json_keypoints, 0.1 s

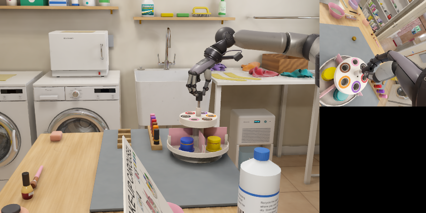R 277 -505 228, 1 0 -100, 100 0 1, 16, tips 13 24 104, 20 52 105, 5 53 105, -9 36 47. Base. Camera 835 512 486, -37 -89 -26, -93 38 1
{"arm": {"points": [276.3, -505.6, 347.6, 259.2, -505.3, 227.5, 294.8, -505.4, 227.7], "thumb": [12.7, 24.4, 104.1], "index": [20.1, 52.4, 105.3], "middle": [4.9, 52.7, 105.2], "ring": [-8.7, 36.1, 47.2]}, "base": [0.0, 0.0, 0.000]}

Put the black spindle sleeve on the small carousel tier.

{"arm": {"points": [276.5, -505.4, 339.4, 266.7, -505.2, 219.4, 287.3, -505.2, 219.5], "thumb": [13.5, 34.5, 101.2], "index": [19.3, 47.5, 104.0], "middle": [4.7, 47.4, 103.1], "ring": [-8.6, 35.3, 47.4]}}
